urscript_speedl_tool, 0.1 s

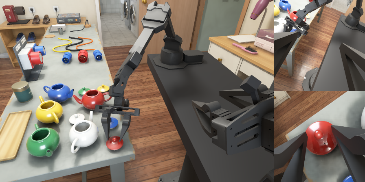R -69 458 395, -9 71 -70, -99 1 13, 38. L 142 200 261, -37 35 86, 91 -5 41, 66. Camera 1289, 1 56 83, 100 -1 0

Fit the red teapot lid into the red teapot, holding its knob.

speedl(in_tool([0.000, 0.000, 0.000, 0.00, 0.00, 0.00]), a=5) # right
rq_move(108) # right
speedl(in_tool([0.000, 0.000, 0.000, 0.00, 0.00, 0.00]), a=5) # left
rq_move(0) # left
